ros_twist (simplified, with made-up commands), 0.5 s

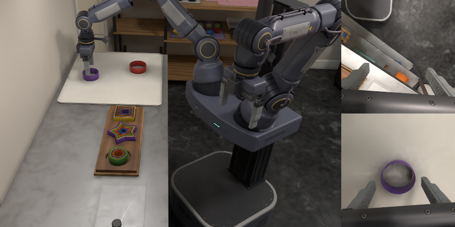R 488 -503 57, 0 0 -100, 52 85 0, 88. L 372 326 292, 0 0 -100, 0 100 0, 110. Base. Camera 953 841 833, -46 -66 -60, -84 54 4

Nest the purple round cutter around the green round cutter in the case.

right_twist: {linear: {x: -0.001, y: 0.004, z: -0.021}, angular: {x: 0.00, y: 0.00, z: 0.00}}
right_gripper: {position: 0.088}
left_twist: {linear: {x: 0.000, y: 0.000, z: 0.000}, angular: {x: 0.00, y: 0.00, z: 0.00}}
left_gripper: {position: 0.110}
cmd_vel: {linear: {x: 0.000, y: 0.000}, angular: {z: 0.000}}
